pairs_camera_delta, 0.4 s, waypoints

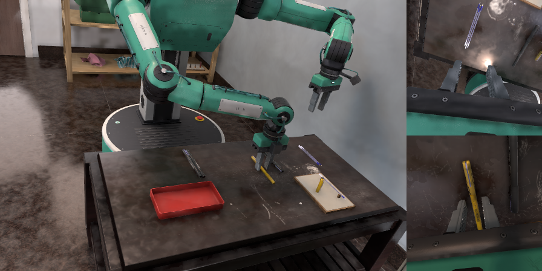R 201 102 1123, -17 85 51, 91 -6 41, 26. L 408 -101 1192, -17 85 51, -83 15 -54, 42. Base. Camera 641, 17 -85 -51

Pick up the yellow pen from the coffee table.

R: position x=-2 y=+7 z=+4 | base forward=+0 left=+0 turn_left=+0.0
